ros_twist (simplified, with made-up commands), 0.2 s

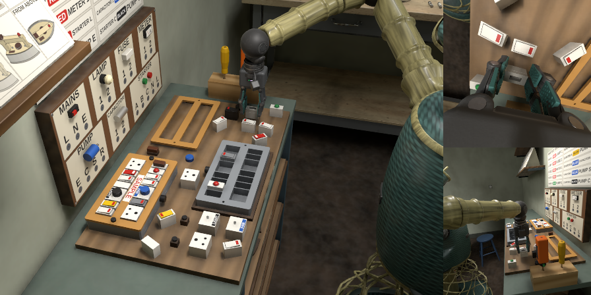R 625 -303 82, 0 0 -100, 100 2 0, 43. Camera 329 1011 965, 23 -75 -62, -96 -29 -1

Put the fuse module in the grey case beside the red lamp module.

twist: {linear: {x: 0.002, y: 0.064, z: 0.138}, angular: {x: 0.00, y: 0.00, z: 0.00}}
gripper: {position: 0.030}
